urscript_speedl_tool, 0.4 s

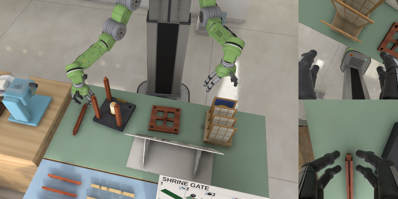R -364 1205 881, 0 100 0, 98 0 -19, 32, tips 18 -24 147, 18 24 147, -18 24 146, -18 -24 147. L 364 1020 850, 0 100 0, -97 0 -23, 126, tips 18 74 147, 18 -74 147, -18 -74 147, -18 74 147. Base. Camera 2031, 0 80 59, 100 0 0

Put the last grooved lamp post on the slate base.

speedl(in_tool([-0.003, -0.001, 0.014, 0.00, 0.00, 0.00]), a=5) # right
rq_move(191) # right
set_thumb([0.000, 0.000, 0.000]) # right
set_index([0.000, 0.000, 0.000]) # right
set_middle([0.000, 0.000, 0.000]) # right
set_ring([0.000, 0.000, 0.000]) # right
speedl(in_tool([0.000, 0.000, 0.000, 0.00, 0.00, 0.00]), a=5) # left
rq_move(0) # left
set_thumb([0.000, 0.000, 0.000]) # left
set_index([0.000, 0.000, 0.000]) # left
set_middle([0.000, 0.000, 0.000]) # left
set_ring([0.000, 0.000, 0.000]) # left
set_base([0.000, 0.000, 0.000])
